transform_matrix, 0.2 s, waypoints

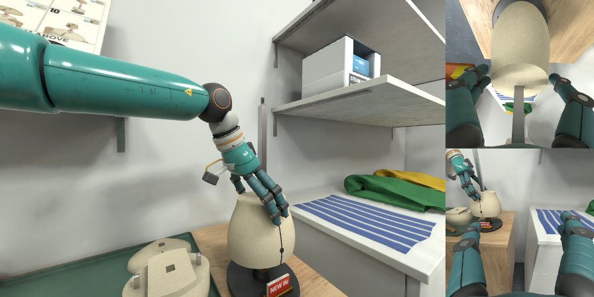R 268 -430 984, 96 26 -4, 26 -96 8, 126, tips 0 -75 146, 12 74 147, -12 74 147. L 503 -168 984, 13 -46 -88, 97 25 1, 101, tips 0 59 145, 12 -59 147, -12 -58 147. Base. Head -12 2. Camera 197 -19 1115, 98 -21 -3, -21 -98 0
right matrix: 0.017 0.264 0.964 0.268 0.092 -0.961 0.261 -0.430 0.996 0.084 -0.041 0.984; gripper: 0.126; thumb: 0.000 -0.075 0.146; index: 0.012 0.074 0.147; middle: -0.012 0.074 0.147
left matrix: -0.211 0.969 0.130 0.503 0.853 0.248 -0.459 -0.168 -0.477 0.014 -0.879 0.984; gripper: 0.101; thumb: 0.000 0.059 0.145; index: 0.012 -0.059 0.147; middle: -0.012 -0.058 0.147
base: 0.000 0.000 0.000
head: -0.216 0.031

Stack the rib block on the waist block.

left matrix: -0.212 0.969 0.130 0.502 0.853 0.248 -0.459 -0.168 -0.477 0.014 -0.879 0.984; gripper: 0.100; index: 0.012 -0.058 0.147
